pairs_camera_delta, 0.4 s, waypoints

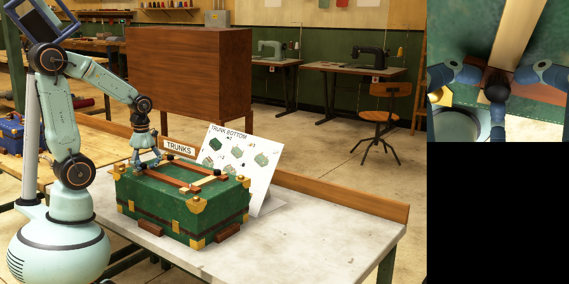R -265 101 1610, 1 95 30, 58 24 -78, 39, tips 0 -27 133, 24 13 133, -24 14 133. Base. Camera 774, -1 -95 -31

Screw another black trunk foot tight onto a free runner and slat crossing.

position x=+0 y=+0 z=+0 rotation rx=-0.3 ry=-49.0 rz=-15.3 grip=-1 thumb thumb_x=+0 thumb_y=+0 thumb_z=+0 index index_x=+0 index_y=+0 index_z=+0 middle middle_x=+0 middle_y=+0 middle_z=+0 | base forward=+0 left=+0 turn_left=+0.0
